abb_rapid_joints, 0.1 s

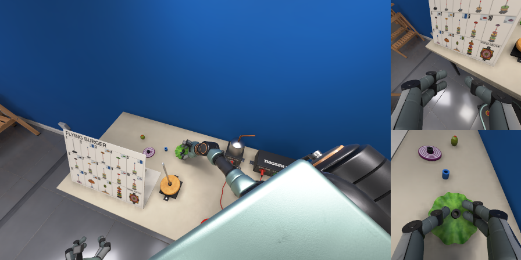R joints 6 6 66 40 -36 20, 573 -221 888, 64 30 -71, 63 -74 25, 22, tips 0 -20 145, 12 19 146, -12 20 146. L joints -51 2 135 0 -37 69, 321 240 1046, 73 0 -69, -26 -93 -27, 32, tips 0 25 146, 12 -24 147, -12 -24 147. Torso joints 945. Base. Head -30 52. Camera 117 -38 1700, 53 -31 -79, -50 -87 0
T_ROB_R: MoveAbsJ [5.8,6.3,66.2,40.2,-35.8,20.0], vmax, fine, tool0;
T_ROB_R: g_MoveTo 22.2;
T_ROB_R: Set_thumb [0.0,-19.8,144.6];
T_ROB_R: Set_index [11.5,19.0,145.7];
T_ROB_R: Set_middle [-11.5,20.0,146.0];
T_ROB_L: MoveAbsJ [-51.2,1.6,135.2,0.1,-37.1,69.5], vmax, fine, tool0;
T_ROB_L: g_MoveTo 31.7;
T_ROB_L: Set_thumb [0.0,24.8,145.7];
T_ROB_L: Set_index [11.5,-24.1,146.5];
T_ROB_L: Set_middle [-11.5,-24.1,146.5];
Set_torso [945.0];
Set_base [0.0,0.0,0.0];
Set_head [-30.0,52.0];

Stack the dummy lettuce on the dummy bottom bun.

T_ROB_R: MoveAbsJ [5.8,6.3,66.3,40.1,-35.8,20.1], vmax, fine, tool0;
T_ROB_R: g_MoveTo 19.1;
T_ROB_R: Set_thumb [0.0,-17.1,144.9];
T_ROB_R: Set_index [11.5,16.6,146.1];
T_ROB_R: Set_middle [-11.5,17.3,146.3];
T_ROB_L: g_MoveTo 32.1;
T_ROB_L: Set_thumb [0.0,24.9,145.7];
T_ROB_L: Set_index [11.5,-24.6,146.5];
T_ROB_L: Set_middle [-11.5,-24.6,146.5];
